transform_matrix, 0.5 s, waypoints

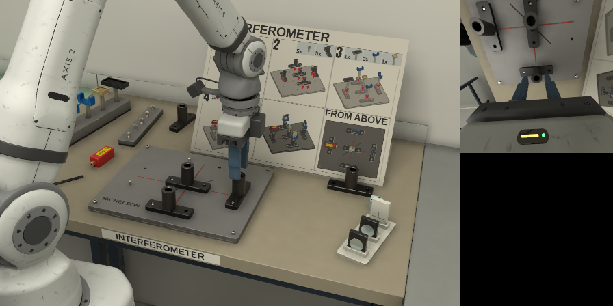R 455 -207 81, 0 0 -100, 100 -8 0, 33. Base. Camera -489 -426 670, 84 21 -50, 25 -97 1
matrix: 0.078 0.997 0.004 0.455 0.997 -0.078 -0.003 -0.207 -0.002 0.004 -1.000 0.081; gripper: 0.033
base: 0.000 0.000 0.000

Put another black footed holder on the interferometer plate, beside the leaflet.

matrix: -0.375 0.927 0.006 0.485 0.927 0.375 0.000 -0.269 -0.003 0.006 -1.000 0.089; gripper: 0.037
